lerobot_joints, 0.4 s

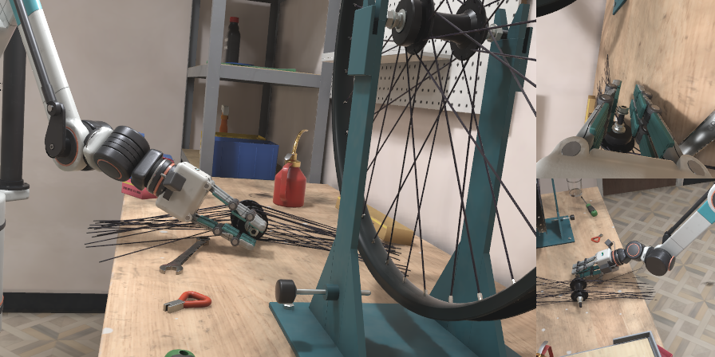R joints 0 37 149 44 36 -146, 789 110 38, 80 42 -43, -33 -28 -90, 23. Torso joints 18. Camera 1302 -673 275, -52 84 -15, 84 54 10
{"j1.pos": -0.4, "j2.pos": 37.5, "j3.pos": 148.6, "j4.pos": 44.4, "j5.pos": 36.4, "j6.pos": -145.9, "grip.pos": 19, "t1.pos": 18.1}

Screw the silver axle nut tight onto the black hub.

{"j1.pos": 0.1, "j2.pos": 39.1, "j3.pos": 151.0, "j4.pos": 50.0, "j5.pos": 34.9, "j6.pos": -149.8, "grip.pos": 0, "t1.pos": 18.2}
